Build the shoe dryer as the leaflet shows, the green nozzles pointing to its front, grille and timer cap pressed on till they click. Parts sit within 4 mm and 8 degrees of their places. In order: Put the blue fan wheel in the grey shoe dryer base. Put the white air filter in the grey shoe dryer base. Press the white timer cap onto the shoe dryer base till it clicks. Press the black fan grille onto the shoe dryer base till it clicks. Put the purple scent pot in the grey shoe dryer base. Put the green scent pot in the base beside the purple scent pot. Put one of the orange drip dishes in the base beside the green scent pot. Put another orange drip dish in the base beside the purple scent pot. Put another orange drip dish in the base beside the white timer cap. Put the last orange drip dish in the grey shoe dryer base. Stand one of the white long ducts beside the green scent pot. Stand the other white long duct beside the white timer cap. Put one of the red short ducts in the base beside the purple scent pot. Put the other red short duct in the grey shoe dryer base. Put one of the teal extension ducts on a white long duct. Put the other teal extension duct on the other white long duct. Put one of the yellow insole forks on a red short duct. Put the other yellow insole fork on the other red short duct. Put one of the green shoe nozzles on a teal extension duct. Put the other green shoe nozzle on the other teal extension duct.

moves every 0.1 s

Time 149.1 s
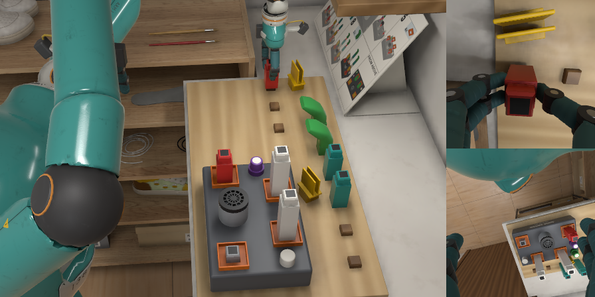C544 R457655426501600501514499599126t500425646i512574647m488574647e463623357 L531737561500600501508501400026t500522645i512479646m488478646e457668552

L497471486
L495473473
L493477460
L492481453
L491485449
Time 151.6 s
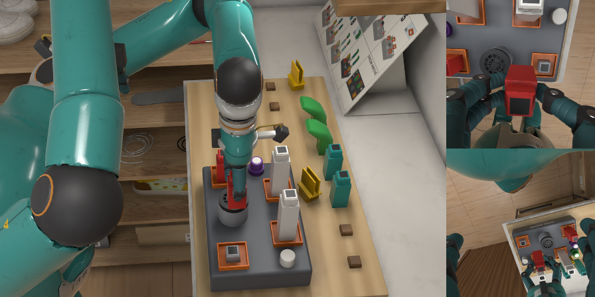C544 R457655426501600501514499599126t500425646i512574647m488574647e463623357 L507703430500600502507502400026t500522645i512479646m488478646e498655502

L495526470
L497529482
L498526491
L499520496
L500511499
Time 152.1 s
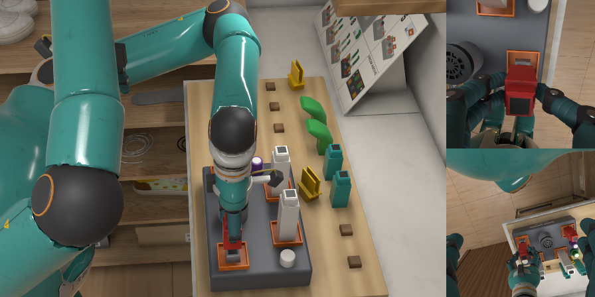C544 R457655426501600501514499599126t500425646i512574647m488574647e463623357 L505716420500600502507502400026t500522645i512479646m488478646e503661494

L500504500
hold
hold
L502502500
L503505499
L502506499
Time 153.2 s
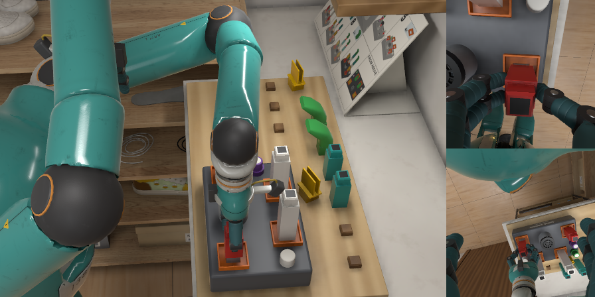C544 R457655426501600501514499599126t500425646i512574647m488574647e463623357 L506721419500600502507502400026t500522645i512479646m488478646e503663493

L500506500
L500508500
L500509500
L500508500
L501505500
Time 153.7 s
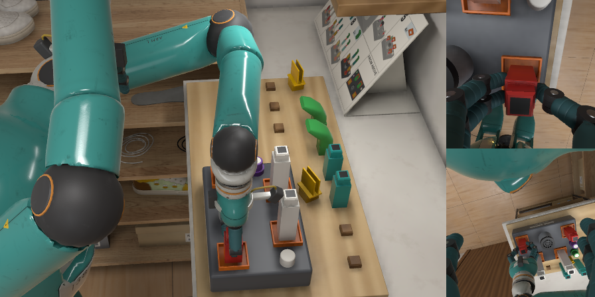C544 R457655426501600501514499599126t500425646i512574647m488574647e463623357 L506725419500600502507502400026t500522645i512479646m488479646e504665493

hold
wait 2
Lt500485495i500513496m500513496
Lt500495499i500505499m500505499
Lt500501500i500499500m500499500
Lt500502500i500498500m500498500
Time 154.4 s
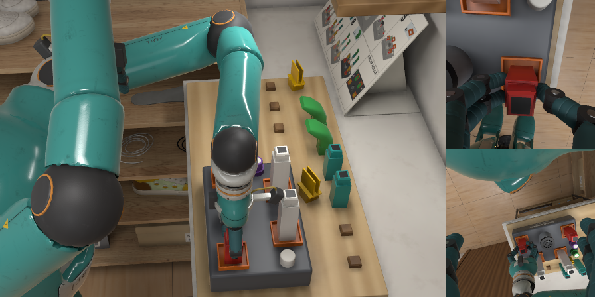C544 R457655426501600501514499599126t500425646i512574647m488574647e463623357 L506726419500600502507502400029t500524645i512477647m488477647e504666493

Lt500503500i500497500m500497500
Lt500504500i500496500m500496500
Lt500506500i500494500m500494500
hold
hold
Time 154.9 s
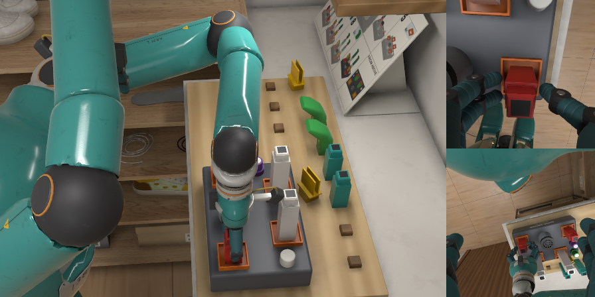C544 R457655426501600501514499599126t500425646i512574647m488574647e463623357 L506726419500600502507502400041t500530645i512472647m488472647e504666493

hold
L499498500
L499489500
L500478500e496486501
L500468501e494480500
L502461502
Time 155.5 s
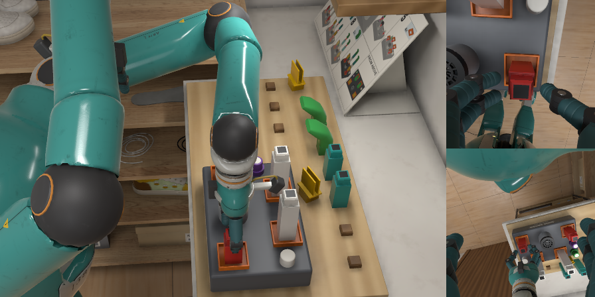C544 R457655426501600501514499599126t500425646i512574647m488574647e463623357 L506719420500600501507501400043t500531645i512470647m488470647e502660494

L508456506
L515455512
L525464521
L534475528
L540487533
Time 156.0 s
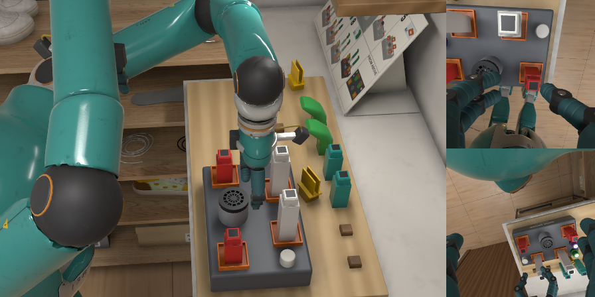C544 R457655426501600501514499599126t500425646i512574647m488574647e463623357 L517696428500600501507501400043t500531645i512470647m488470647e499654498

L542496534
L541503534
L541506534
L541510533
L540512532500500499500
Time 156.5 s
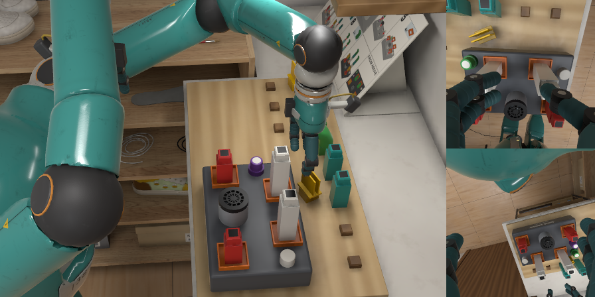C544 R457655426501600501514499599126t500425646i512574647m488574647e463623357 L540698447499600501507501400043t500531645i512470647m488470647e498658505

L540517532e501507504
L538522531
L533528527500499499500
L528534522
L520535515
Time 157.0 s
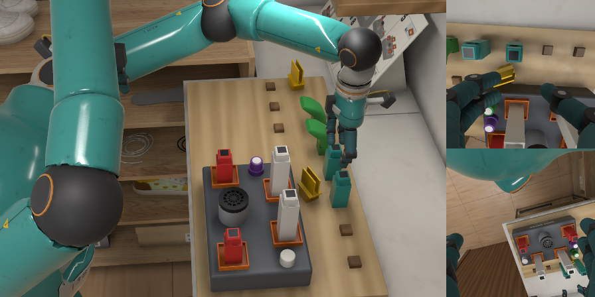C544 R457655426501600501514499599126t500425646i512574647m488574647e463623357 L559712463499600501508501400043t500531645i512470647m488470647e500665506

L512533509
L506527505
L503520502
L501511501
hold
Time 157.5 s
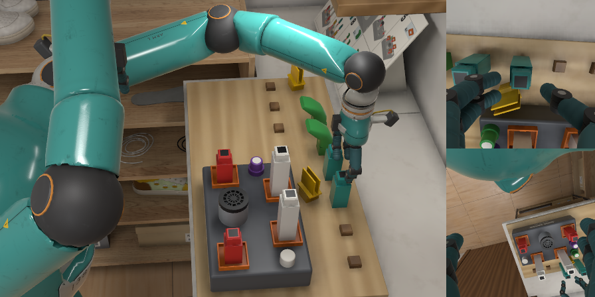C544 R457655426501600501514499599126t500425646i512574647m488574647e463623357 L563725465500600501507501400043t500531645i512470647m488470647e501671507

hold
hold
L499508500
L499516500500501500500
L499519500
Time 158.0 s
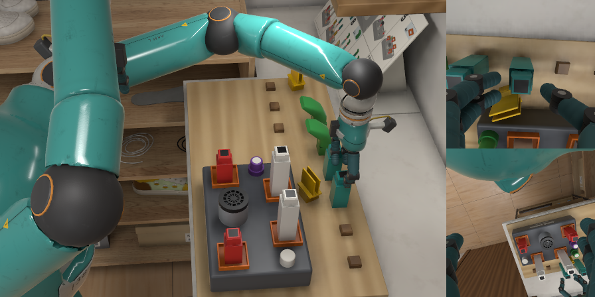C544 R457655426501600501514499599126t500425646i512574647m488574647e463623357 L562729465500600501507501400043t500531645i512470647m488470647e501673508

L500518500
L500516500
L500512499
hold
L500502500
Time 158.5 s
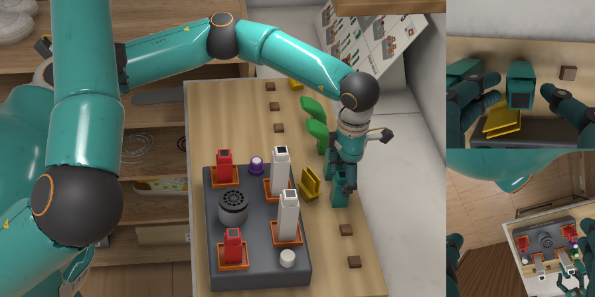C544 R457655426501600501514499599126t500425646i512574647m488574647e463623357 L562735465500600501507501400043t500531645i512470647m488470647e502676509

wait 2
Lt500495500i500505500m500505500
hold
Lt500495500i500505500m500505500
Lt500495500i500505500m500505500
Lt500495500i500505500m500505500
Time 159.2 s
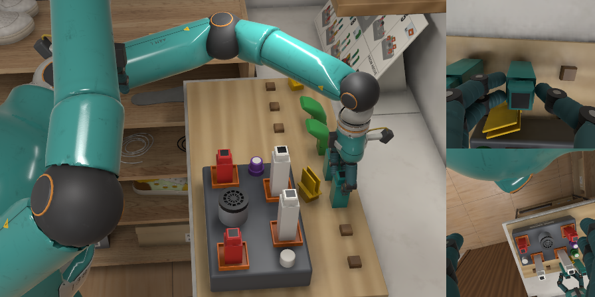C544 R457655426501600501514499599126t500425646i512574647m488574647e463623357 L562735465500600501507501400031t500524645i512476647m488477647e502676509

Lt500495500i500505500m500505500
Lt500497499i500503499m500503499
Lt500489496i500509497m500508497
Lt500481492i500515495m500514495
Lt500478491i500516494m500516494
L499496500i500517494m500516494
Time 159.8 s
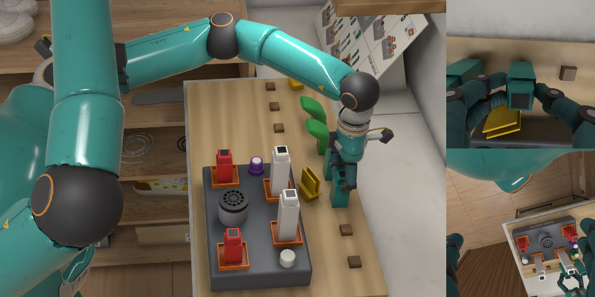C544 R457655426501600501514499599126t500425646i512574647m488574647e463623357 L562735465500600501507501400026t500522645i512478646m488479646e502676509

L499487500
L500477500
L500471500m500516495
L498463498
L496457496
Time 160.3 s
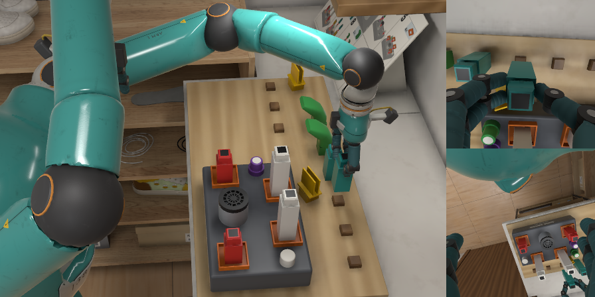C544 R457655426501600501514499599126t500425646i512574647m488574647e463623357 L562720465500600501507501400026t500522645i512479646m488479646e501671508

L492453492
L487453487
L483454482
L479459477
L475465473e495475490
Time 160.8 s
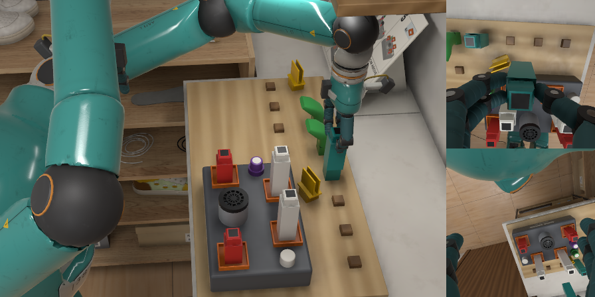C544 R457655426501600501514499599126t500425646i512574647m488574647e463623357 L553695455500600501507501400026t500522645i512479646m488479646e499659503

L471471469e494473489
Re499499499 L469477467500500501500e494478489
L469481467e493479489
L471488470e495484489
L474491473e497488490
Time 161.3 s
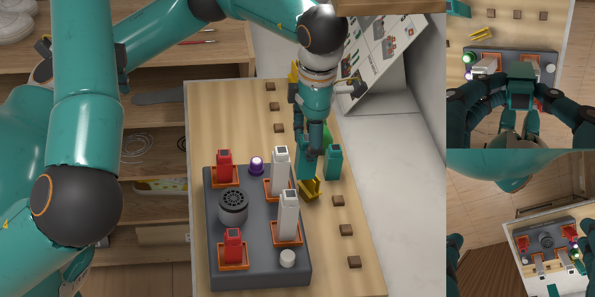C544 R457655426501600501514499599126t500425646i512574647m488574647e463623357 L536684438500600501507501400026t500522645i512479646m488479646e496647497

L480501479
L488508486
L494509493
L498505497
hold
hold
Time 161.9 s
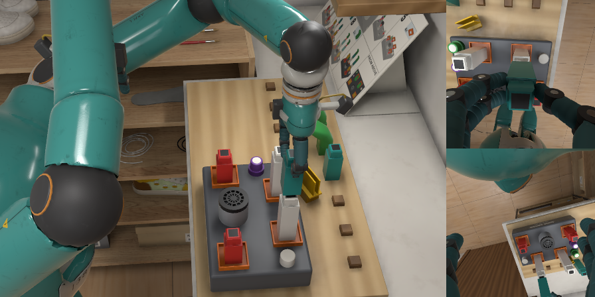C544 R457655426501600501514499599126t500425646i512574647m488574647e463623357 L531687433500600501507501400026t500522645i512479646m488479646e496646496

hold
L500503501
L501506501
L501506500
L501505500
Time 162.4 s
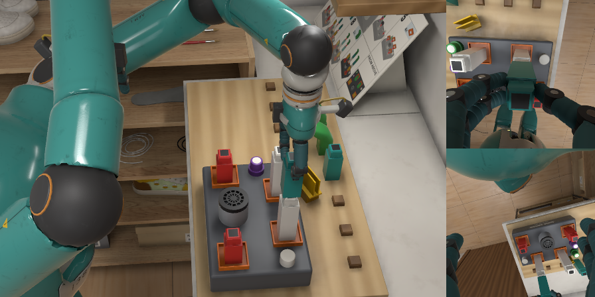C544 R457655426501600501514499599126t500425646i512574647m488574647e463623356 L532689433500600501507501400026t500522645i512479646m488479646e497647496

L501505500
L500505500
L500504500
L500505500
L500506500
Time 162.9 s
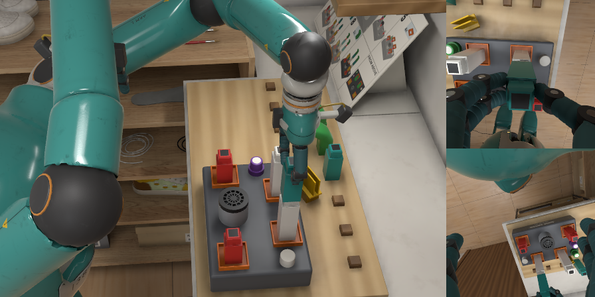C544 R457655426501600501514499599126t500425646i512574647m488574647e463623356 L532692433500600501507501400026t500522645i512479646m488479646e497648497

L500507500
L500507500
L500507500
L500504500
hold
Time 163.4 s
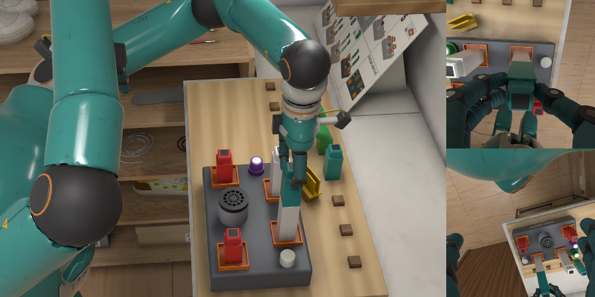C544 R457655426501600501514499599126t500425646i512574647m488574647e463623356 L532695433500600501507501400026t500522645i512479646m488479646e498650497

hold
Lt500489497i500509498m500508498
Lt500500499i500501500m500501500
Lt500501500i500499500m500499500
Lt500502500i500497500m500497500
Lt500503500i500496500m500496500
Lt500506500i500493500m500493500
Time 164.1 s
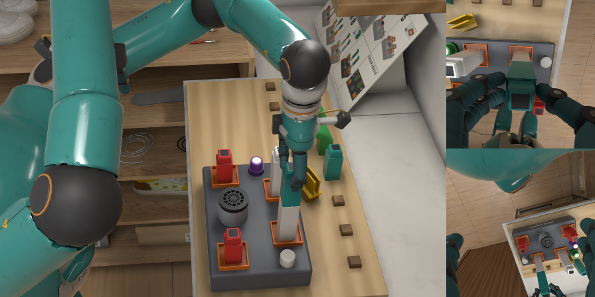C544 R457655426501600501514499599126t500425646i512574647m488574647e463623356 L532695433500600501507501400033t500525645i512476647m488476647e497650497

Lt500506500
hold
hold
hold
L500494500
L500484500
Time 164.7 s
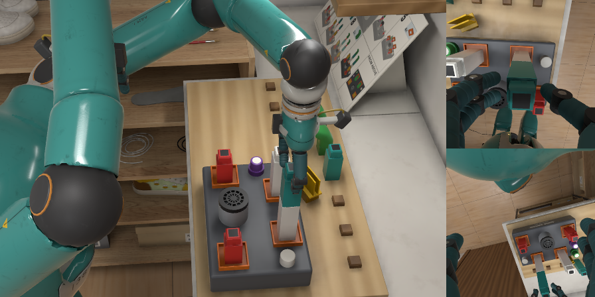C544 R457655426501600501514499599126t500425646i512574647m488574647e463623356 L532695433500600501507501400044t500531645i512470647m488470647e497650497

L501475502500498500500
L502470505500496500500
L507476512500492500500
L513492522500486500500
L516505529500482500500
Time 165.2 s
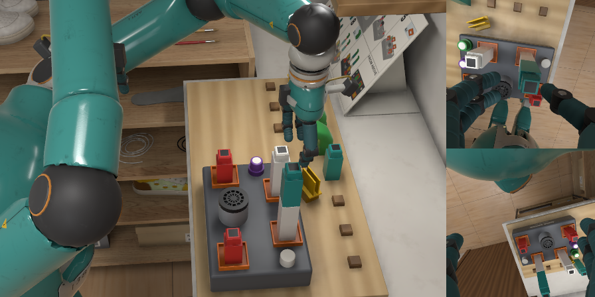C544 R457655426501600501514499599126t500425646i512574647m488574647e463623356 L535683438499600501520501402044t500531645i512470647m488470647e495646497

L516510529500482500500
L515512526500482500500e496503515
L514514524501482500500
L513513523501482499500
L513513523500482499500
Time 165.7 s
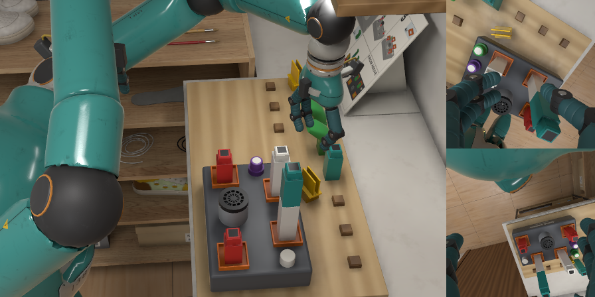C544 R457655426501600501514499599126t500425646i512574647m488574647e463623357 L543689453500600502552501415044t500531645i512470647m488470647e494648506

L512513522500482500500
L512513521500482500500
L512513521500482500500
L512514521500482500500
L512514521500482499500
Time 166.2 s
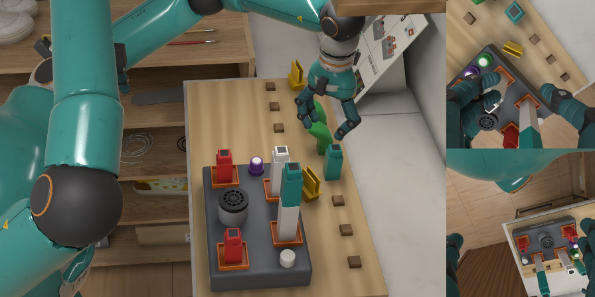C544 R457655426501600501514499599126t500425646i512574647m488574647e463623357 L550697465499600501578501438044t500531645i512470647m488470647e493652511

L511515520500482499500
L511515520500482500500
L512517520500482500500
L511519519500482500500
L511520519500482500500
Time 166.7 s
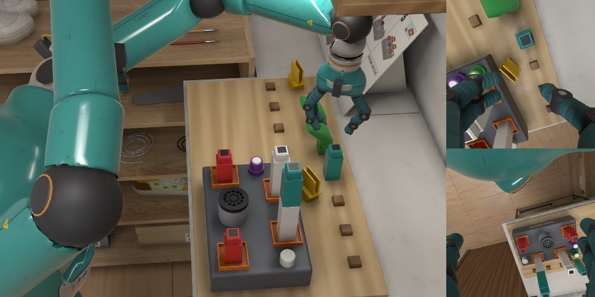C544 R457655426501600501514499599126t500425646i512574647m488574647e463623357 L556706476499600501595501468044t500531645i512470647m488470647e493656515

L510523519500483499500
L509524517500483499500
L508525513500484500500
L506524509500487500500e502506501
L504522506500490500500
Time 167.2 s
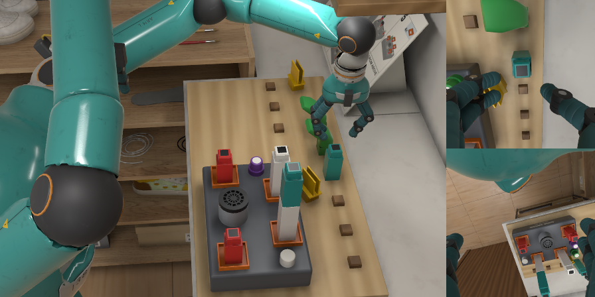C544 R457655426501600501514499599126t500425646i512574647m488574647e463623357 L561719484499600501600501498044t500531645i512470647m488470647e494661517

L502518503500492499500
L500514502500494500500
hold
hold
hold
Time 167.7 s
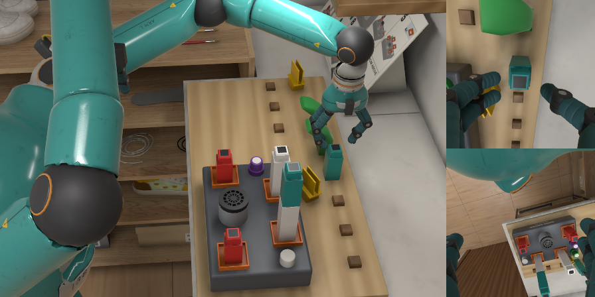C544 R457655426501600501514499599126t500425646i512574647m488574647e463623356 L561725485499600501600501507044t500531645i512470647m488470647e494663518

hold
L500507499501501500500
L500514499
L499519499
L499520499
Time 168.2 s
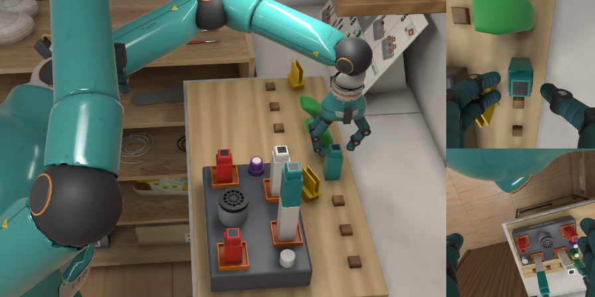C544 R457655426501600501514499599126t500425646i512574647m488574647e463623356 L561731485499600502600501506044t500531645i512470647m488470647e495665518

L500519500
L501517500
L500514500
L500510500
L500505500
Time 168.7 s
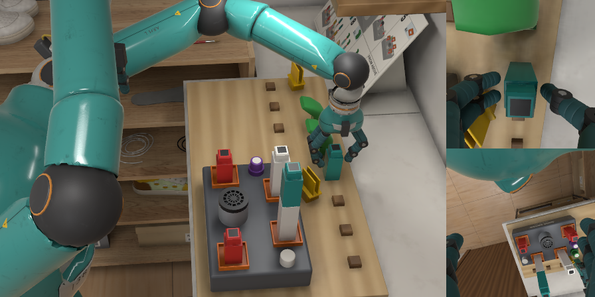C544 R457655426501600501514499599126t500425646i512574647m488574647e463623356 L561739485499600502600500506044t500531645i512470647m488470647e496669518

hold
hold
Lt500496500i500505500m500504500
Lm500505500
Lt500496500i500505500m500505500
Lt500496500i500505500m500505500
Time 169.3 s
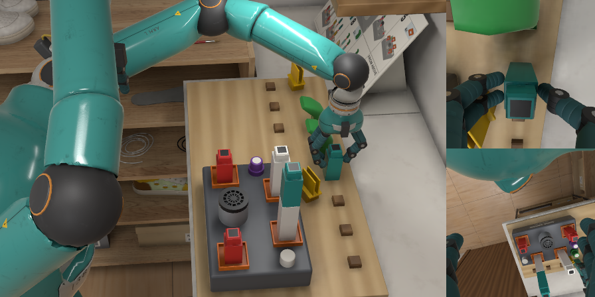C544 R457655426501600501514499599126t500425646i512574647m488574647e463623356 L561739485499600502600500506035t500527645i512475647m488475647e496669518

Lt500496500i500505500m500505500
Lt500496500i500505500m500505500
Lt500496500i500505500m500505500
Lt500497499i500503499m500503499
Lt500489496i500509497m500508497
Lt500481493i500515495m500514495
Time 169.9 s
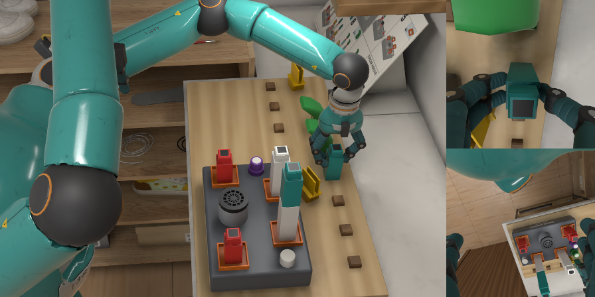C544 R457655426501600501514499599126t500425646i512574647m488574647e463623356 L561739485499600502600500506028t500524645i512479647m488479647e496669518

L500499500t500479492i500516494m500515495
L500492500t500479492i500517494m500516495
L500483500
L499475500
L499469499m500516494
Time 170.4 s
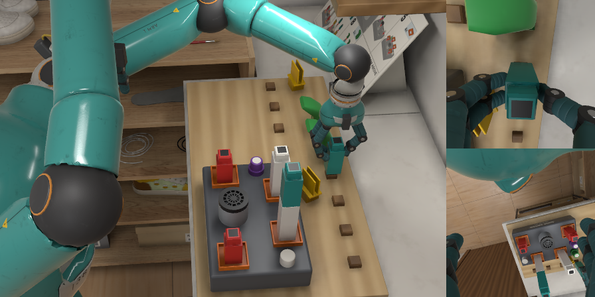C544 R457655426501600501514499599126t500425646i512574647m488574647e463623356 L561734485499600502600500506026t500523645i512479647m488479646e495666518

L497462498
L495457496
L491454493
Re499500500 L486453490e493477497
L481457486
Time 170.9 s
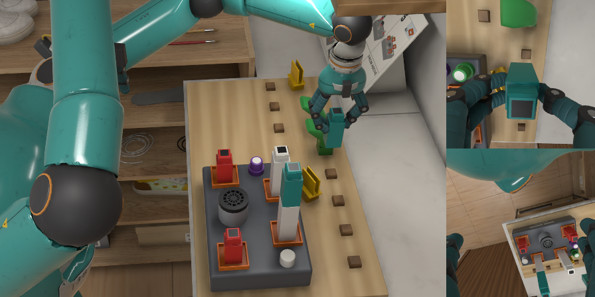C544 R457655426501600501514499599126t500425646i512574647m488574647e463623356 L557708481500600502600500506026t500523645i512479647m488479646e492656517

L476461482
L472466478
L469472475
L467478474
L467482475
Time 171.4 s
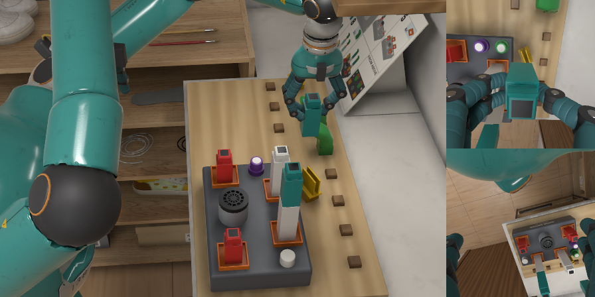C544 R457655426501600501514499599126t500425646i512574647m488574647e463623356 L541691469500600502600500506026t500523645i512479647m488479646e487648518

L470489477
L475496480
L483504486
L490510492
L496508497
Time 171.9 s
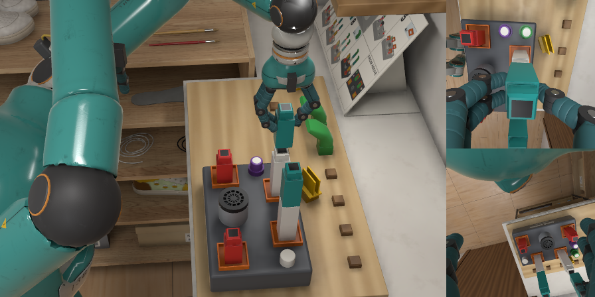C544 R457655426501600501514499599126t500425646i512574647m488574647e463623356 L530689460500600502600500506026t500523645i512479647m488479646e486646518

hold
L500500500
hold
hold
L501502498501500500500
L501504497502499500500e501496495
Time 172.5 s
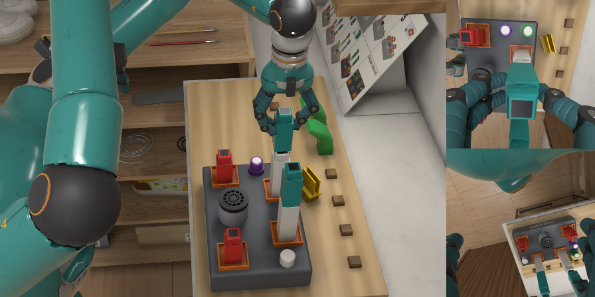C544 R457655426501600501514499599126t500425646i512574647m488574647e463623356 L529691459500600503600500507026t500523645i512479647m488479646e486646518

L501505498
L500505499501500499500
L500506500
L500504500
L501505501
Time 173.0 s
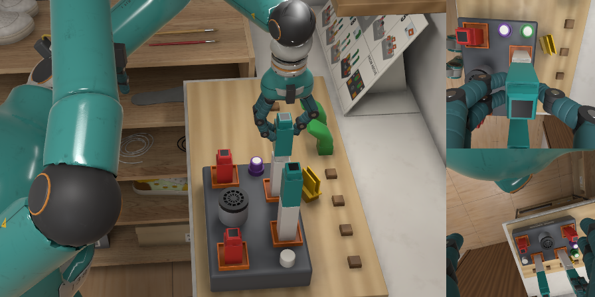C544 R457655426501600501514499599126t500425646i512574647m488574647e463622356 L529694459500600504600499507026t500523645i512479647m488479646e486646517

L500505501
L500506500
L500507500
L500507500
L500506500
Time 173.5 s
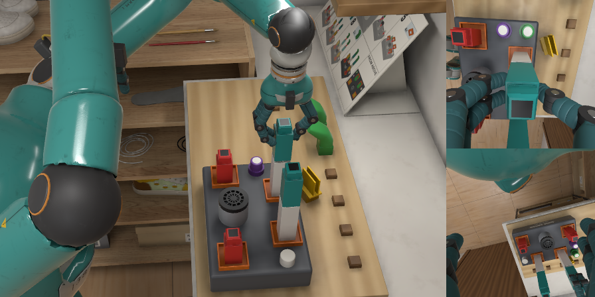C544 R457655426501600501514499599126t500425646i512574647m488574647e463622356 L529697459501600504600499507026t500523645i512479647m488479646e487647518

L500504500
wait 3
Lt500489497i500509498m500508498
Lt500499500i500501500m500501500
Lt500501500i500499500m500499500
Lt500502500i500497500m500497500
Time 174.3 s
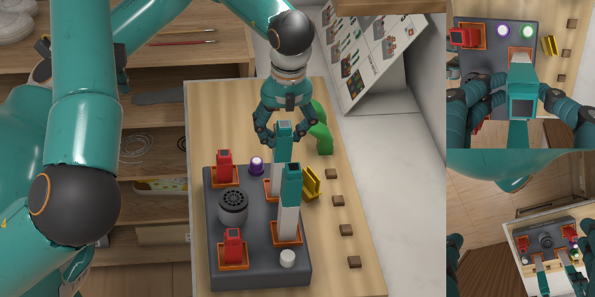C544 R457655426501600501514499599126t500425646i512574647m488574647e463622356 L529698459500600504600499507029t500524645i512478647m488478647e487647518

Lt500503500i500496500m500496500
Lt500505500i500494500m500494500
Lt500504500
Lt500502500
hold
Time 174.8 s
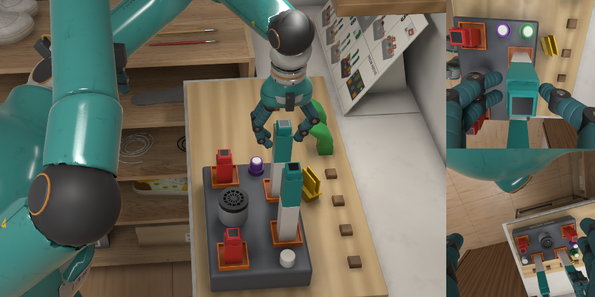C544 R457655426501600501514499599126t500425646i512574647m488574647e463622356 L529698459500600504600499507041t500529645i512472647m488472647e487647518

hold
L500494500
L500484500
L500473500
L500464501
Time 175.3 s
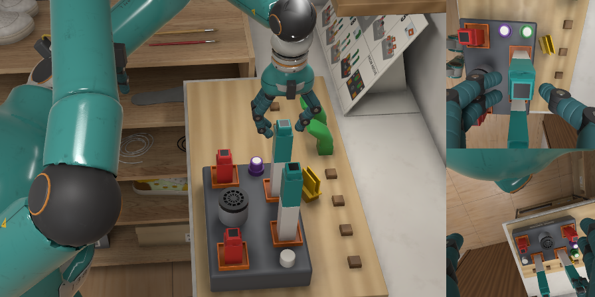C544 R457655426501600501514499599126t500425646i512574647m488574647e463622356 L529689459500600504600499507041t500529645i512471647m488472647e486645517

L502467512
L505482530500499500500
L508499545499498500500
L509511551499497500500e484510528
L509517550500497500500e484510526
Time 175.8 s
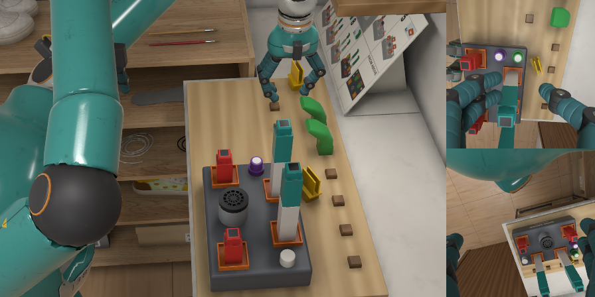C544 R457655427501600501514499599126t500425646i512574647m488574647e463623356 L533686479500600503599500511041t500529645i512471647m488472647e481646525

L508519548500498500500
L508520548500498500500
L509523549500497500500
L509521548500497500500
L509521548500497500500
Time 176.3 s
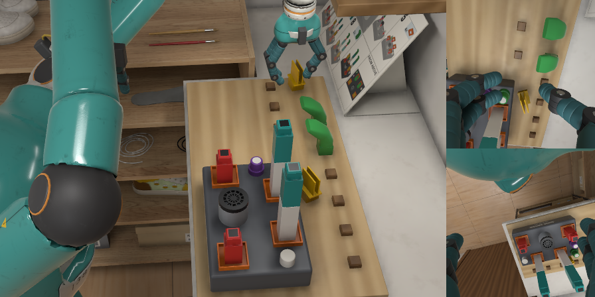C544 R457655426501600501514499599126t500425646i512574647m488574647e463622356 L537696503499600502599500515041t500529645i512471647m488472647e473653537

L509521549500497500500
L508521549500497500500
L508521548500497499500
L509521549500497499500e496504505
L509521549500497500500e500504502
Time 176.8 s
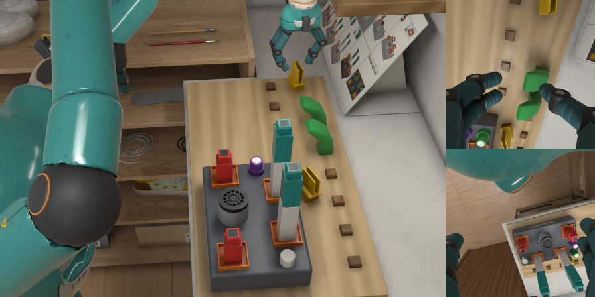C544 R457655426501600501514499599126t500425646i512574647m488574647e463622356 L543709533499600501598500521041t500529645i512471647m488472647e469658542

L509520548500497500500
L509522547501497500500
L509523545501498499500
L507524539500498499500
L505524531500498500500
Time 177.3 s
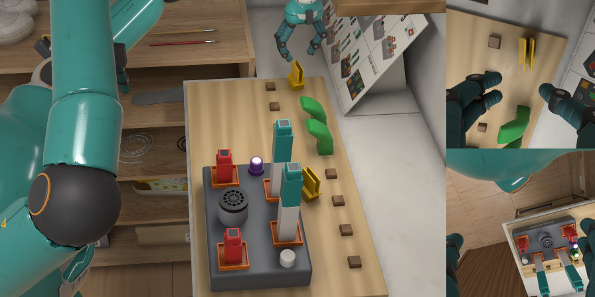C544 R457655426501600501514499599126t500425646i512574647m488574647e463622356 L547721557499600501597501525041t500529645i512471647m488472647e473664542

L504522523
L503520513501499500500
L502514507
L501506502
L500501500
